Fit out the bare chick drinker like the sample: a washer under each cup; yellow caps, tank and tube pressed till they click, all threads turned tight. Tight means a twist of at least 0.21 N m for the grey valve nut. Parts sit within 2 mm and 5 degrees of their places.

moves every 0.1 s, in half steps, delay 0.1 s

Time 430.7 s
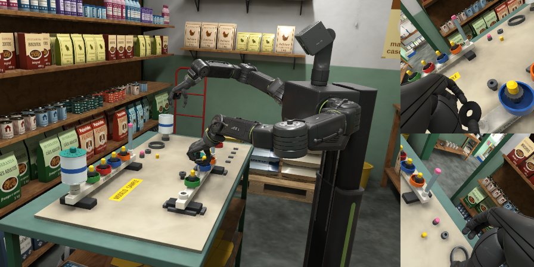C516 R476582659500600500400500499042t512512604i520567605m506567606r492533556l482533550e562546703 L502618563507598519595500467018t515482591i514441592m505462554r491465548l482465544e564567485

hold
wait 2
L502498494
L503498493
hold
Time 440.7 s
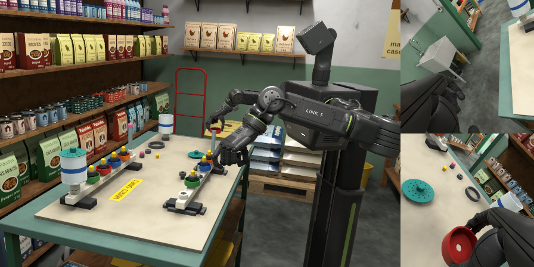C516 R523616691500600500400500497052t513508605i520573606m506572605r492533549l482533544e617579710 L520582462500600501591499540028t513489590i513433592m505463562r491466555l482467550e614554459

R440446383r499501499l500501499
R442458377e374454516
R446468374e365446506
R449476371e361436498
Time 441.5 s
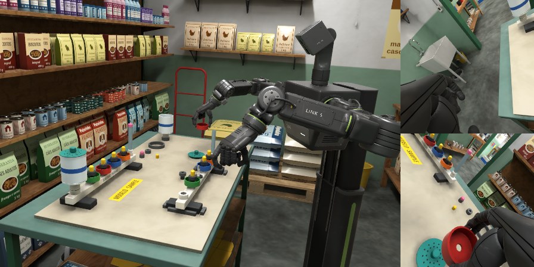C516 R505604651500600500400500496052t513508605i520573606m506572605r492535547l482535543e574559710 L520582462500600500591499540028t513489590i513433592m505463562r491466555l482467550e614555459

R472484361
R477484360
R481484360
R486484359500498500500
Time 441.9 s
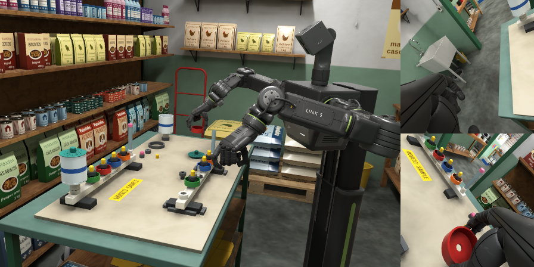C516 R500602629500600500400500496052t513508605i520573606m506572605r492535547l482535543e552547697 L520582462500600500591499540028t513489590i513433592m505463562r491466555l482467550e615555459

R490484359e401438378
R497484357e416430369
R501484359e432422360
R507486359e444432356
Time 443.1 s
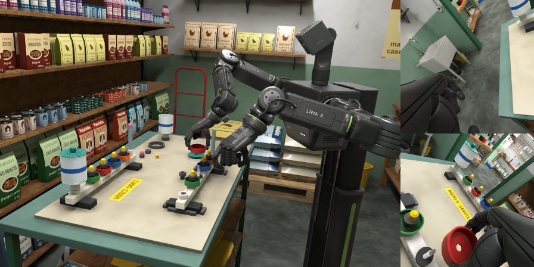C516 R502607565500600501400500495052t513508605i520573606m506572605r492535547l482535543e528532634 L520582462500600501591499540028t513489590i513433592m505463562r491466555l482467550e615554459

R504544491
hold
hold
R504502501
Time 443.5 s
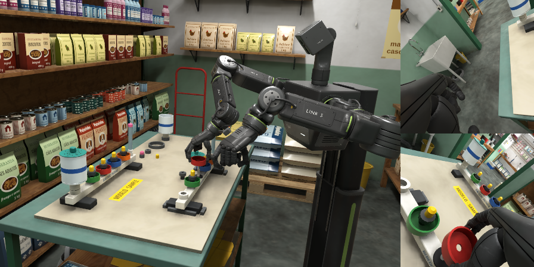C516 R502614563500600500400500494052t513508605i520573606m506572605r492535547l482535543e527535632 L520582462500600501591499540028t513489590i513433592m505463562r491466555l482467550e615554459

hold
hold
R503500503498500499500
R504500506496500499500
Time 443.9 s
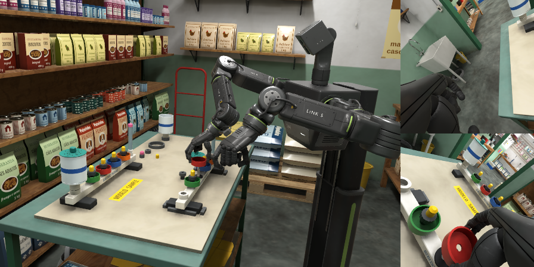C516 R502614562500600500400500494052t513508605i520573606m506572605r492535547l482535543e527535632 L520582462500600501591499540028t513489590i513432592m505463562r491466555l482467550e615554459

R506502507495500496500
R504506506
R503510503
R501514503
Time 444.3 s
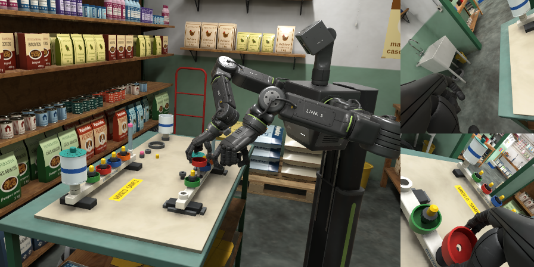C516 R503615563501600498400501494052t513508605i520573606m506572605r492535547l482535543e526536633 L520582462500600501591499540028t513489590i513433592m505463562r491466555l482467550e615554459

R501514503
R501514503
R503514503
R503514503
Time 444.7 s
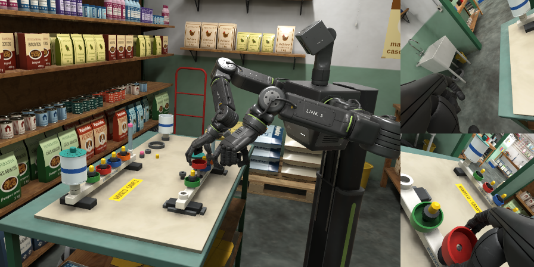C516 R503617563502600498400501494052t512508605i520573606m506572605r492535547l482535543e526538633 L520582462500600501591499540028t513489590i513433592m505463562r491466555l482467550e615554459

R503514503
R502514501
R502514501
R502514501
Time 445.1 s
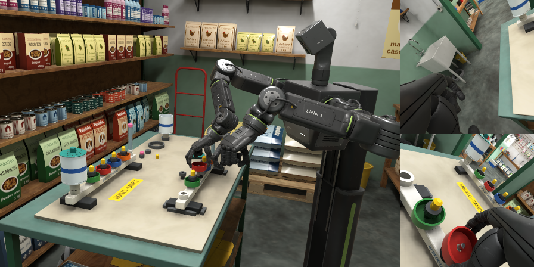C516 R503620563501600498400501494052t512508605i520573606m506572605r492535547l482535543e525539632 L520582462500600501591499540028t513489590i513433592m505463562r491466555l482467550e615554459

R504516501
R503514503e499506491
R503514503
R501496503
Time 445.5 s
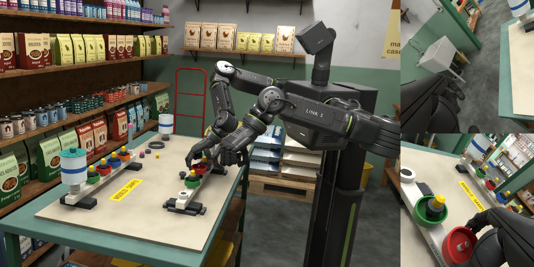C516 R503623563502600498400502494052t512508604i520573606m506573605r492535547l482535543e525541631 L520582462500600501591499540028t513489590i513432592m505463562r491466555l482467550e615554458

hold
hold
hold
hold
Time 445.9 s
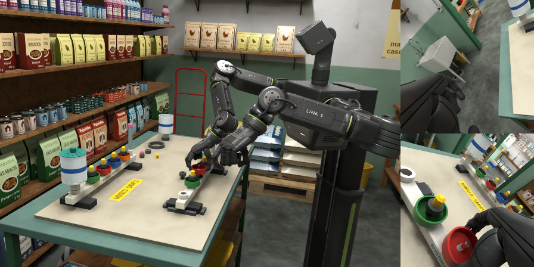C516 R503622563502600498400501494052t512508604i520573606m506573605r492535547l482535543e525540632 L520582462500600501591499540028t513489590i513433592m505463562r491466555l482467550e615554458

hold
hold
R504504501
R504508501
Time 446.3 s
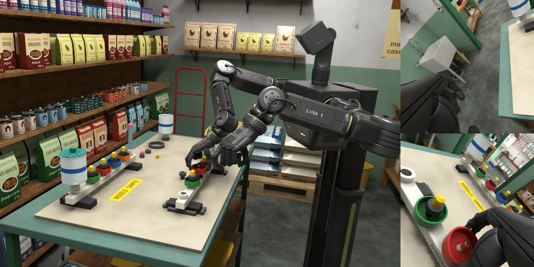C516 R503622563502600498400501494052t512508604i520573606m506573605r492535547l482535543e525540632 L520582462500600501591499540028t513489590i513433592m505463562r491466555l482467550e615554458

R504512501
R504514501
R504514501
R503514503
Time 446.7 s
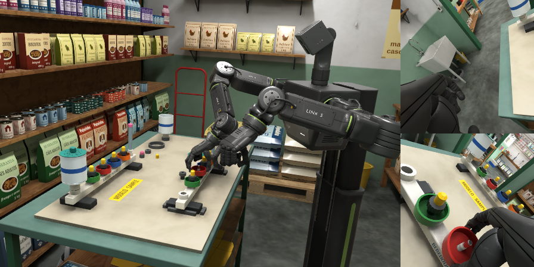C516 R503624563501600498400501494052t512508604i520573606m506573605r492535547l482535543e525542631 L520582462500600501591499540028t513489590i513432592m505463562r491466555l482467550e615554458

R503514503
R503514503
R502512501
R502506501
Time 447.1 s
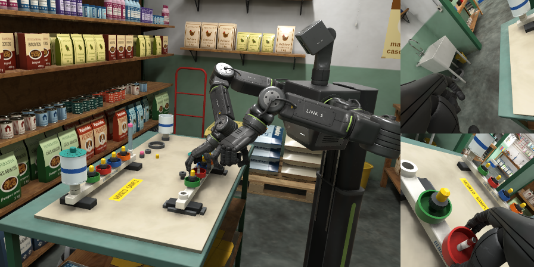C516 R503627563502600498400501494052t512508604i520573606m506573605r492535547l482535543e525543631 L520582462500600501591499540028t513489590i513433592m505463562r491466555l482467550e615554458

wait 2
Rt501506500i500496500m500496500r500501500
Rt500501500i500499500m500499500r500501500
R503500503499502502500t500499500i500501500m500501500r500499500
R503498503t500499500i500502500m500501500r500499500
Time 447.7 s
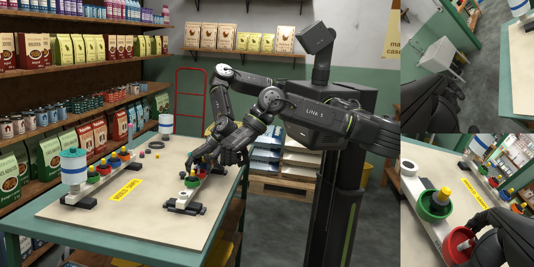C516 R503627563501600498400501495054t511507604i520574605m505574605r492535547l482535543e525544631 L520582462500600501591499540028t513489590i513433592m505463562r491466555l482467550e615554458

R503492503t500498500i500502500m500502500
R501482503t500497500i500502500m500503500
R501466503t501492500i500506500m500506500r500500502l500499501
R501452503500498500500i500504500r500499503l500498505
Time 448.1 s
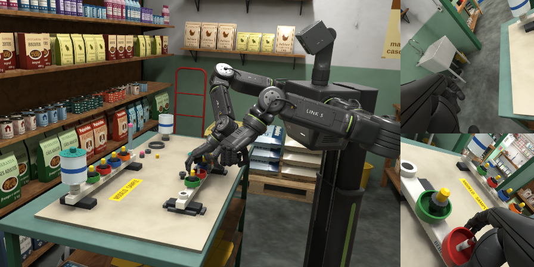C516 R503625563501600498400501495062t512503605i520578606m505578605r492535548l482535543e525542631 L520582462500600501591499540028t513489590i513433592m505463562r491466555l482467550e615554458

R500446504500490500500m500502500r500501504l500499503
R499446508500480500500r500499505l501498503
R490446520500470500500l501499503
R481448533500462500500r500499503
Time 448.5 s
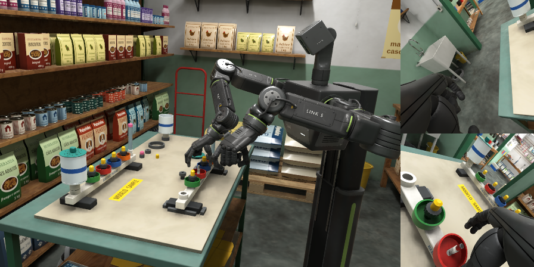C516 R503616564501600498401501487069t512499605i520580605m505580605r492534553l482532548e526537636 L520582462500600501591499540028t513489590i513432592m505463562r491466555l482467550e615554459

R471462547502458501500
R463476557501456503500r500500501l500500501e511486582
R461494562501456503500l500500501
R458504563499456502500
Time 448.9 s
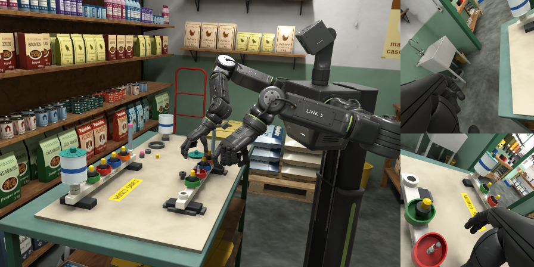C516 R497612571501600499407500464069t512498605i520580605m505580605r492533555l482533549e528535649 L520582462500600501591499540028t513489590i513432592m505463562r491466555l482467550e615554459

R459516561500456500500e509526576
R460524560500456500500e507540571
R466536555502456501500e505546560
R468544550501456503500e504548551
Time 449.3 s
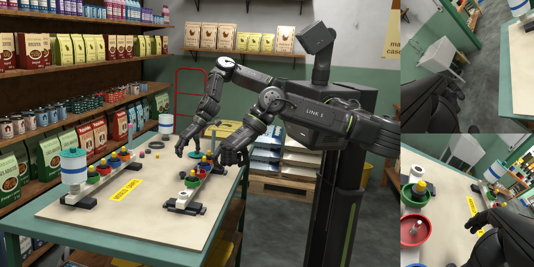C516 R491615581501600499419500442069t512498605i520580605m505580605r492533555l482533550e529540661 L520582462500600501591499540028t513489590i513432592m505463562r491466555l482467550e615554458

R477554538501456503500e501552537
R483556528499460502500
R492550516499468502500
R496540509499476502500e496534505
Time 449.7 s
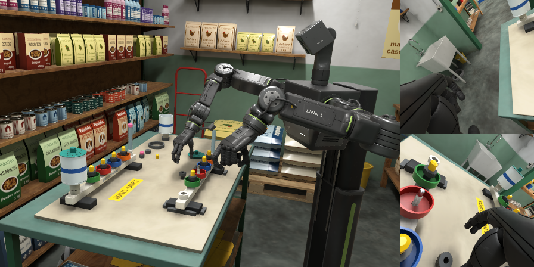C516 R487624586500600500434500425069t512498605i520580605m505580605r492533555l482533550e529547666 L520582462500600501591499540028t513489590i513433592m505463562r491466555l482467550e615554458

R500524504499484502500
hold
hold
hold
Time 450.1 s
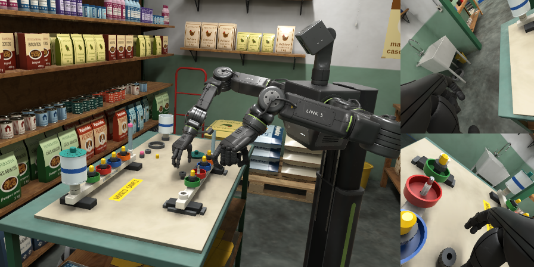C516 R487627586500600500439499420069t512498605i520580605m505580605r492533555l482533550e529550666 L520582462500600501591499540028t513489590i513432592m505463562r491466555l482467550e615554458

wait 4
R503500503
hold
hold
R500518504t500505500i500495500m500494500
R500536504t500511500i500489500m500489500
R500552504501500498500t500511500i500489500m500489500
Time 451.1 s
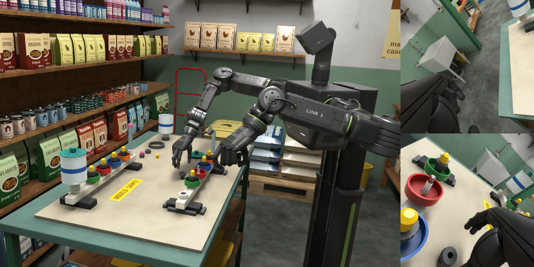C516 R487629586500600500439500420058t512503605i520574606m505574605r492533555l482533550e529551666 L520582462500600501591499540028t513489590i513433592m505463562r491466555l482467550e615554458

R500554504t500504500i500499500m500498500
R501546503i500499500m500499500
R503534503t501500500m500499500
Rt500506500i500496500m500496500
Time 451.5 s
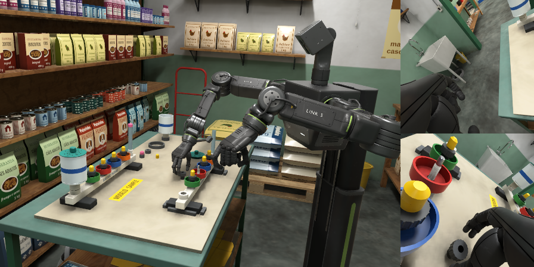C516 R487637587501600500439500420049t513508605i520570606m505570605r492533555l482533550e528556665 L520582462500600501591499540028t513489590i513432592m505463562r491466555l482467550e615554458

R504508501t500501500i500499500m500498500
Rt500502500i500499500m500498500
Ri500499500m500501500
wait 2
Rt500505500i500495500m500495500
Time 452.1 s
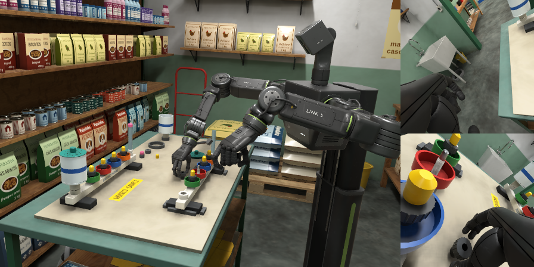C516 R487638587500600500439500420044t513511605i520568606m505568605r492533555l482533550e527557665 L520582462500600501591499540028t513489590i513433592m505463562r491466555l482467550e615554458

hold
R501498503500502500500t500505500i500495500m500495500
Rt500504500i500494500m500495500
Rt500504500i500494500m500495500
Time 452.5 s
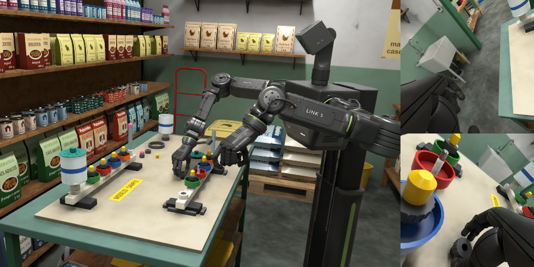C516 R487638587500600500439500421032t513517605i520561606m505562605r492533555l482533550e527557665 L520582462500600501591499540028t513489590i513433592m505463562r491466555l482467550e615554458

Rt500504500i500494500m500495500
R504500501499502502500t500505500i500494500m500495500
Rt500505500i500494500m500495500
Rt499500500i500499500m500495500
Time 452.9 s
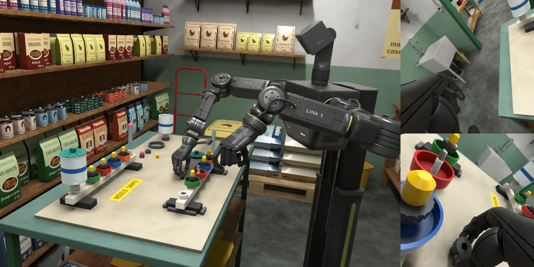C516 R487638587500600500438500421023t513520605i520555606m505556606r492533555l482533550e528557665 L520582462500600501591499540028t513489590i513433592m505463562r491466555l482467550e615554458

R502498501500502500500t500503499i500497499m500499499
R501488503t501508498i499495498m500498499
R502474501500498500500t501513497i499493498m500497498r500500498l500500498
R504458500500480500500t501513497m500496498l501500498e503474503
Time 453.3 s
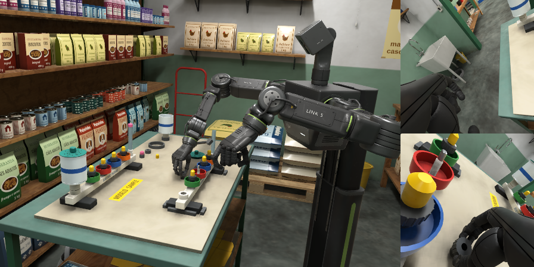C516 R487637587500600500438500422021t513521605i520554606m505555605r492533555l482533549e528557665 L520582462500600501591499540028t513489590i513432592m505463562r491466555l482467550e615554458

R508446495500460500500i499493498r500500497e504474506
R515436484500438500500m500496499l501501498e501490503
R522428470500422500500i499492498r500500498
R532428457498410499500t502513497m499495499r500500498l500500498
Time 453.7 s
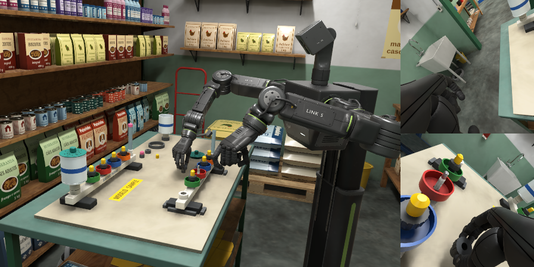C516 R488628585500600501461501408021t512521604i520554606m506554605r492533552l483533547e528554666 L520582462500600501591499540028t513489590i513433592m505463562r491466555l482467550e615554458

R537430448498404499500r500500498l500500498
R541434443498404499500m500495498r500500498
R544436442498404499500r500500498l500500498e478516434 Le496502500
R545438440498404499500e478508419
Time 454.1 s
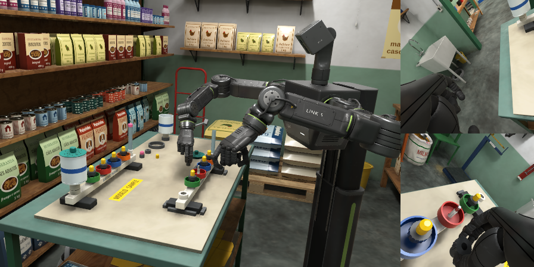C516 R494617576500600501513501401020t513521605i521554606m505554605r492533549l482533544e526558661 L520582462500600501591499540028t513489590i513432592m505463562r491466555l482467550e615554458

R545442440498406499500e478498406
R545454440498410499500r500501499l500501499e483496399
R541472443498418499500e488500399
R533496459500432500500e493506412
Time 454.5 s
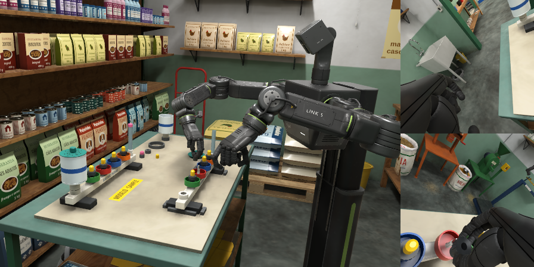C516 R501609566500600500559500420020t513521605i521554606m506554605r492534548l482534543e523558646 L520582462500600501591499540028t513489590i513433592m505463562r491466555l482467550e615554458

R520514476500446500500e499508431
R510518491t502514497r499501499l500501500
R504512500499484502500
hold
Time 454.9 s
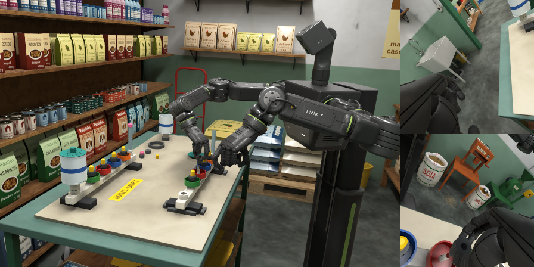C516 R503611562500600500577500436020t513521605i521554606m506554605r491535547l482535543e523559637 L520582462500600501591499540028t513489590i513432592m505463562r491466555l482467550e615555459

hold
R501498503500500500500
hold
hold
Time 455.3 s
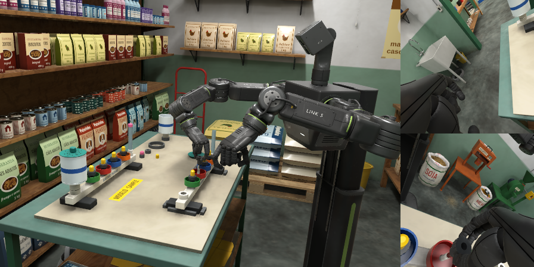C516 R503611562500600500577500436020t513521605i521554606m506554605r491535547l482535543e522559637 L520582462500600501591499540028t513489590i513433592m505463562r491466555l482467550e615555459

hold
R501500503501500498500
R501500503505500498500
R500504500506500496500e502492477
R500508500505500498500
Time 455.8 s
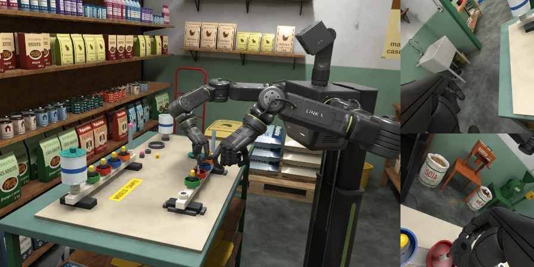C516 R503612562501600501577500436020t513521605i521554606m506554605r491535547l482535543e523558636 L520582462500600501591499540028t513489590i513433592m505463562r491466555l482467550e615555459

R502512501
R501512503
R503514503
R501514503
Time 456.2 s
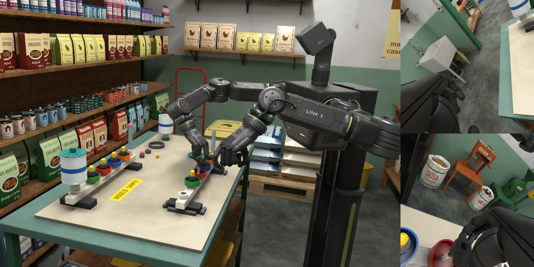C516 R503614562502600503577501436020t513521605i521554606m506554605r491535547l482535543e523558634 L520582462500600501591499540028t513489590i513433592m505463562r491466555l482467550e615555458

R501514503
R501514503
R503514503e500506496
R503514503e500504496
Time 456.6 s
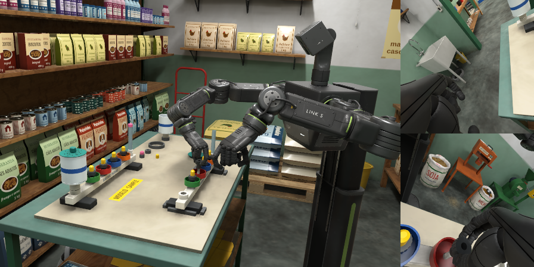C516 R503616562502600503577501436020t513521605i521554606m506554605r491535547l482535543e523560634 L520582462500600501591499540028t513489590i513433592m505463562r491466555l482467550e615555458

R503514503e500504494
R501516503
R502514501
R502514501
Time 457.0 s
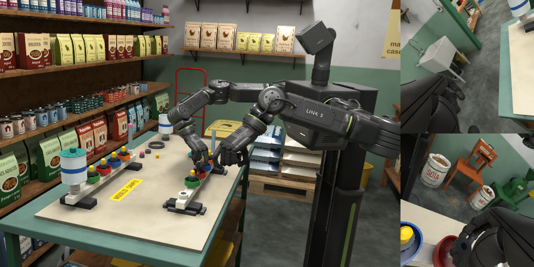C516 R503619562502600503577501436020t513521605i521554606m506554605r491535547l482535543e523560633 L520582462500600501591499540028t513489590i513433592m505463562r491466555l482467550e615555458

R504514501
R503514503
R503512503
hold
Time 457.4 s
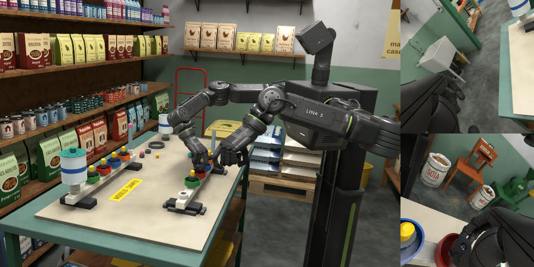C516 R503621562502600503577501436020t513521605i521554606m506554605r491535547l482535543e523562633 L520582462500600501591499540028t513489590i513433592m505463562r491466555l482467550e615555458

hold
Rm500497499r500501500
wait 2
R501502503497548503500t502517495i498491497m500496499e497488546
R501504503496596505500t502524492i497487496m499493497
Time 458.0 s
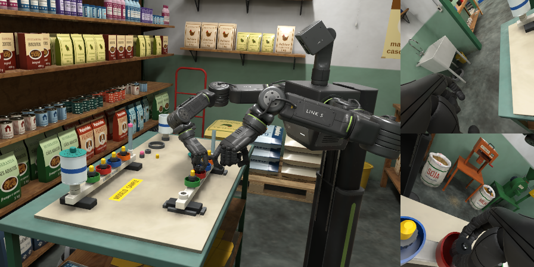C516 R503622562502600503577501436020t513521605i521554606m506553605r491536547l482535543e523562634 L520582462500600501591499540028t513489590i513432592m505463562r491466555l482467550e615555458

R502504505496638505500t503525491e506438605
R503502503495646502500m500493497
R503502503494618500500i498486495
R504502501494578500500
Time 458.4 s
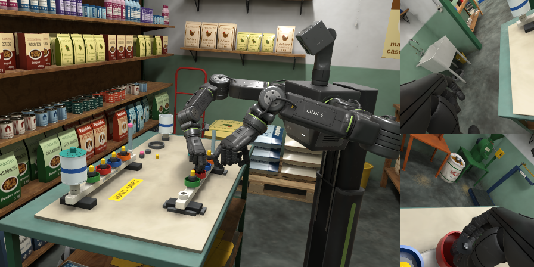C516 R502622562499600502518502402019t513522604i520554606m505553604r491536547l482535543e524550648 L521582463500600501591500540028t513489590i513433592m505463562r491466555l482467550e615555459

R504502501496548499500
R504502501498534499500
R504502501500530500500e510444468
R504502501500530500500
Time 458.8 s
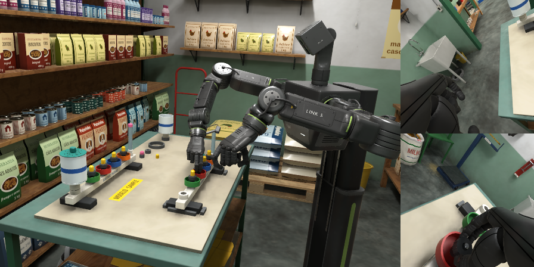C516 R502622562500600500488500401019t511522604i520553605m506553604r491536547l482535543e525541646 L520582462500600501591499540028t513489590i513433592m505463562r491466555l482467550e615555459

R504502500500530500500
R504502501500530500500
R502502501500528500500e525438437
R503502503500528500500t507524492i498488496e522454444
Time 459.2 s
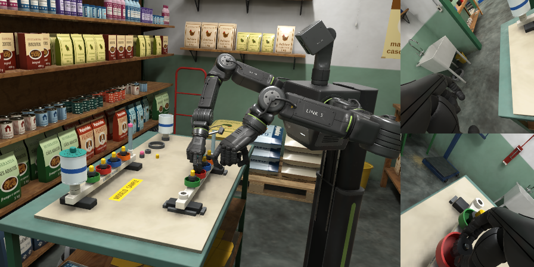C516 R502622562500600500472500404019t510521604i520553605m506553605r491536547l482535543e529530637 L520582462500600501591499540028t513489590i513432592m505463562r491466555l482467550e615555458

R506504502501530498500e510480474
R506504502501548498500
R504504501500570500500
R501502503499590504500t509524492m499491497e465600564
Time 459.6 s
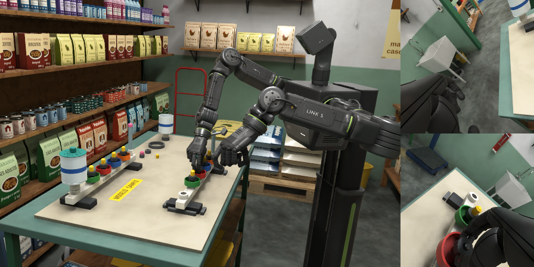C516 R503622562502600501454502411019t509522604i520553605m506555605r491536547l482535543e528531639 L520582462500600501591499540028t513489590i513433592m505463562r491466555l482467550e615555459

R499500502499610504500t506523493m499489496
R501500503499630504500
R502502501499646502500e490540421
R502502501499656502500e500518389
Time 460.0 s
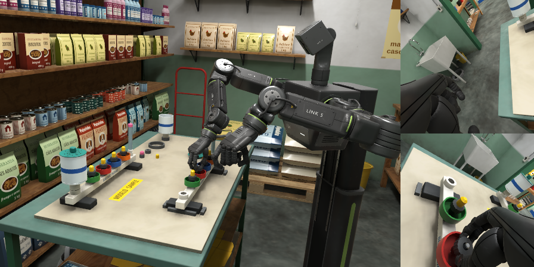C516 R502622563501600501412501453019t509522604i520554606m505554605r491536547l482535543e525542638 L521582462500600501591499540028t513489590i513432592m505463562r491466555l482467550e615555458

R504502501499658502500e519486362
R503502503501658503500e535474348
R503502503501658503500e549472345
R505502504504658501500e564476345
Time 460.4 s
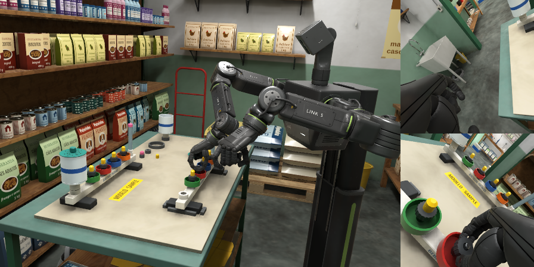C516 R502622563501600500407501537019t509522604i520553605m505554605r491536547l482535543e529539616 L520582462500600501591499540028t513489590i513433592m505463562r491466555l482467550e615555459

R504500501501624503500e559484375
R504500500499578502500
Rt503523492m500491497
hold
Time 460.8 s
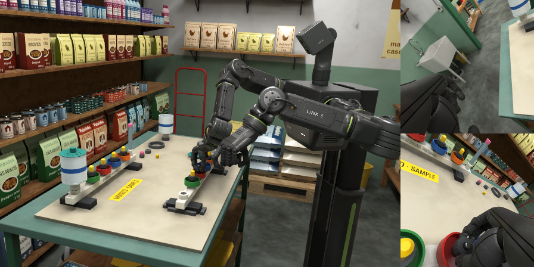C516 R502622563500600500447500585019t509523604i520554606m505554605r491536547l482535543e536536602 L520582462500600501591499540028t513489590i513433592m505463562r491466555l482467550e615555459

hold
hold
R503500503t503514496i499491497m500493497
R502500505501492498500t501503499i500498499m500498499
